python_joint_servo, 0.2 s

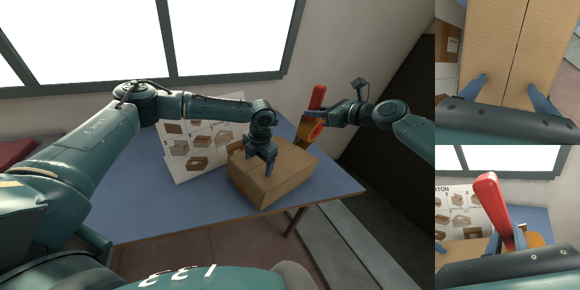R joints 77 28 -67 60 107 -36 -50, 720 -79 264, 59 72 -36, 80 -57 18, 22. L joints 93 22 -100 85 90 -73 29, 525 53 124, 12 -9 -99, -57 -82 0, 89. Torso joints 337. Base. Head 23 39. Camera 108 33 526, 72 30 -63, 39 -92 0
right.servo_j([1.337, 0.481, -1.172, 1.049, 1.873, -0.634, -0.865])
right.gripper.move(0.022)
left.servo_j([1.626, 0.379, -1.753, 1.482, 1.567, -1.280, 0.506])
left.gripper.move(0.089)
torso.move(0.337)
base.move(0.000, 0.000, 0.000)
head.move(0.398, 0.679)

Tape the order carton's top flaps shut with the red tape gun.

right.servo_j([1.369, 0.493, -1.193, 1.094, 1.842, -0.631, -0.790])
right.gripper.move(0.000)
left.servo_j([1.619, 0.379, -1.758, 1.480, 1.563, -1.273, 0.506])
left.gripper.move(0.090)
head.move(0.395, 0.679)
